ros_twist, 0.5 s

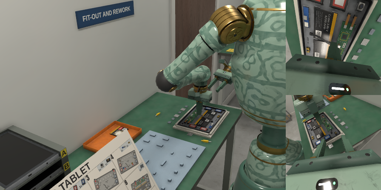R 454 28 105, -27 82 -51, 95 31 0, 50. L 329 179 45, 0 1 -100, 76 65 1, 0. Base. Camera -778 769 717, 88 -23 -41, -28 -96 -5

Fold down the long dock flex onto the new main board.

right_twist: {linear: {x: 0.000, y: 0.000, z: 0.000}, angular: {x: 0.00, y: 0.00, z: 0.00}}
right_gripper: {position: 0.050}
left_twist: {linear: {x: 0.030, y: 0.019, z: -0.028}, angular: {x: 0.00, y: 0.00, z: 0.00}}
left_gripper: {position: 0.000}
cmd_vel: {linear: {x: 0.000, y: 0.000}, angular: {z: 0.000}}
